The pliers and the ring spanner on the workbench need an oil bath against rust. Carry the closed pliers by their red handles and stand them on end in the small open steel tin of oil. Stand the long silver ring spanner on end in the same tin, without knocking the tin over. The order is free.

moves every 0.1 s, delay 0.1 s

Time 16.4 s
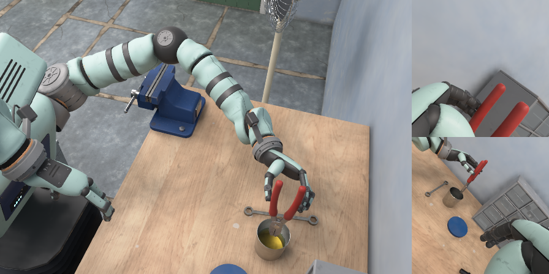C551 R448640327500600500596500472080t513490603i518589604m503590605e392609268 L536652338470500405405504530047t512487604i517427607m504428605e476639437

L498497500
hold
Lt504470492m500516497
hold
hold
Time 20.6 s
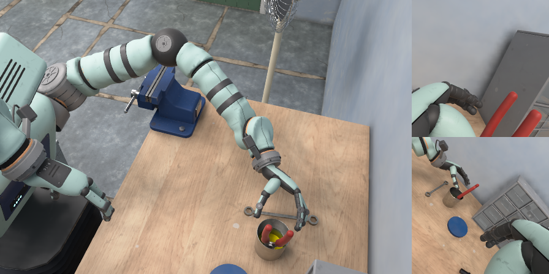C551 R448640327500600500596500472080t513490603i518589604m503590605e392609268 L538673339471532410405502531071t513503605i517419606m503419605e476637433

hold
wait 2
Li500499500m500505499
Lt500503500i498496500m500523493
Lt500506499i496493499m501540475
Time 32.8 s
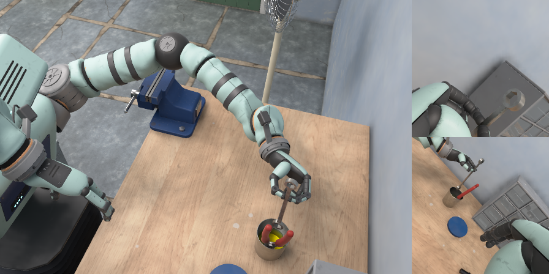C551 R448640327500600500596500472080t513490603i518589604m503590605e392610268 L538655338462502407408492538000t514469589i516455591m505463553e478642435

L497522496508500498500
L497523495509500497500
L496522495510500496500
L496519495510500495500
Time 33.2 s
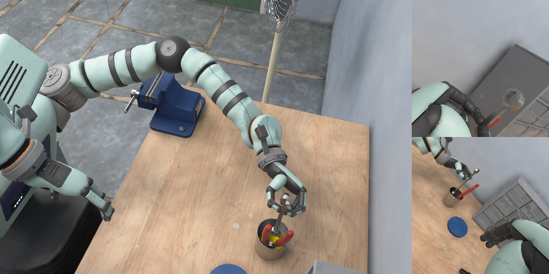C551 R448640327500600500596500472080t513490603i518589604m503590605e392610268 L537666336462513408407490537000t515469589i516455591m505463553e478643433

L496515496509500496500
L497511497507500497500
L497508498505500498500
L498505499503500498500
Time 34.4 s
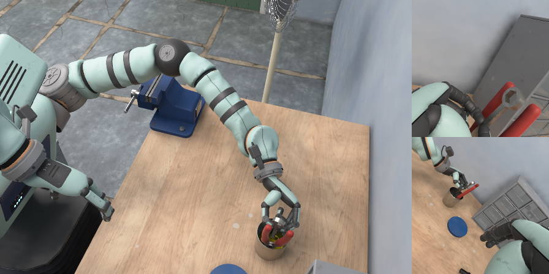C551 R448640327500600500596500472080t513490603i518589604m503590605e392610268 L536676333464530412407491535000t515470590i516455591m505463553e478642429

Lt500502499i500499499
Lt500502499i500498499
Lt500505501i499493500m500500502
Lt499508501i498489500m500501505
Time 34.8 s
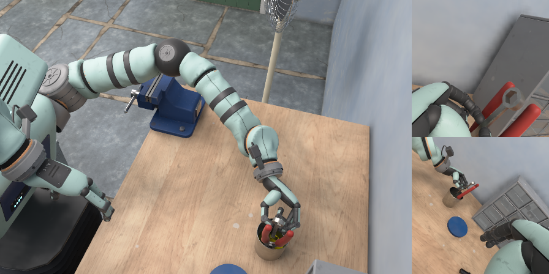C551 R448640327500600500596500472080t513490603i518589604m503590605e392610268 L536676333464530412407491535002t515472589i516453591m505463553e478642429

Lt499506501i498492500m500500505
Lt500502500i499496500m500500505
Lm500500505
L500498503i500500501
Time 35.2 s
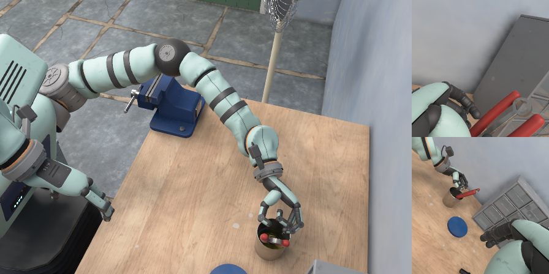C551 R448640327500600500596500472080t513490603i518589604m503590605e392610268 L536676333464530412407491535013t514479590i514443591m505463558e478642429

L501497506m500500503
L503496511
L504495516
L505494522
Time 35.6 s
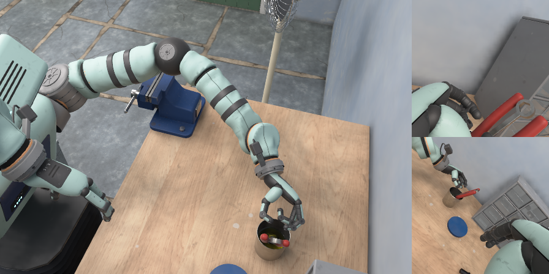C551 R448640327500600500596500472080t513490603i518589604m503590605e392610268 L537676336464530412407491535012t514478590i514443592m505463562e478641430

L505493527
L505492531
L505491533
L504492530e497496510
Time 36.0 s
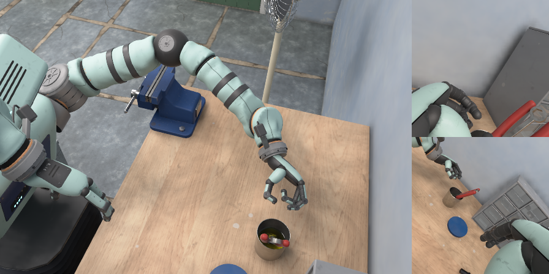C551 R448640327500600500596500472080t513490603i518589604m503590605e392610268 L540673347464530412407491535012t514478590i514443592m505463562e477640437

L503493526
L501494519
L500495512
L499497506
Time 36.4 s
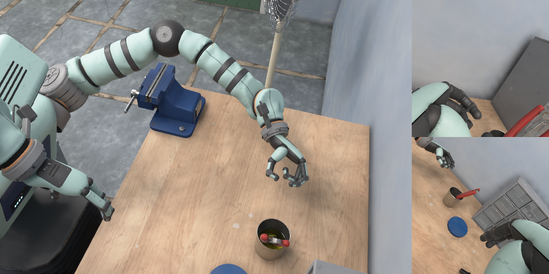C551 R448640327500600500596500472080t513490603i518589604m503590605e392610268 L542671359464530412407491535012t514478590i514443592m505463562e475638443

hold
hold
hold
hold
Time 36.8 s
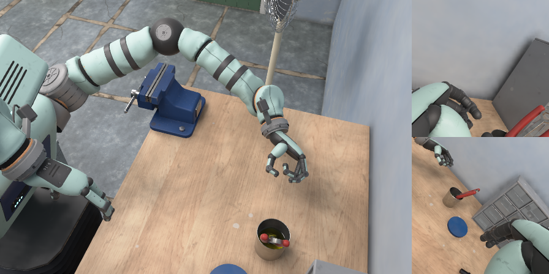C551 R448640327500600500596500472080t513490603i518589604m503590605e392610268 L542671361464530412407491535012t514478590i514443592m505463562e474637443

hold
hold
hold
hold
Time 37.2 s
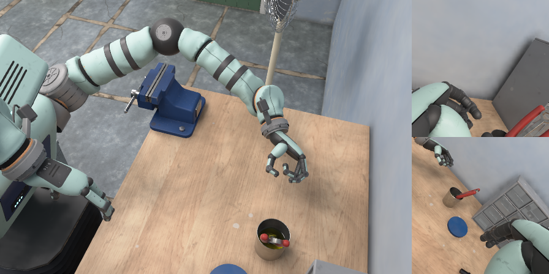C551 R448640327500600500596500472080t513490603i518589604m503590605e392610268 L542671360464530412407491535012t514478590i514443592m505463562e474637443

hold
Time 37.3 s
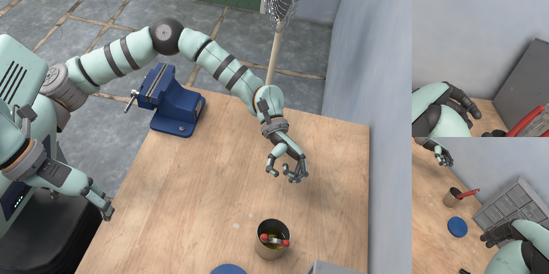C551 R448640327500600500596500472080t513490603i518589604m503590605e392610268 L542671360464530412407491535012t514478590i514443592m505463562e474637443

hold
hold
hold
hold
L499498500
done
